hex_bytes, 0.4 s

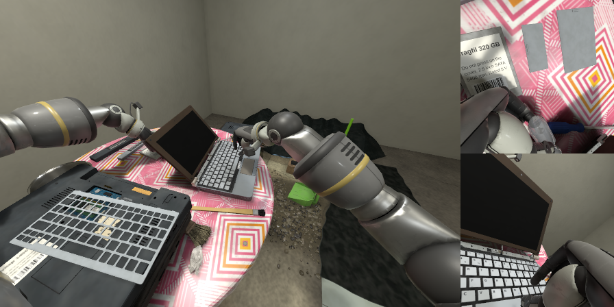R 27 302 406, -16 96 24, -53 -29 80, 7, tips 13 25 105, 13 53 106, 6 37 62, -8 34 55, -18 33 50. L -216 326 490, 98 21 6, 22 -95 -20, 7, tips 14 -25 104, 13 -50 105, 5 -38 52, -9 -36 47, -18 -35 43. Camera 387, 0 61 79, 100 0 0

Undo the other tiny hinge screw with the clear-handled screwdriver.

800800800800800800E9A8008008008008008008008008008008008008008008007F8809827800800800FFF800800800800800800800800800800800800800800800
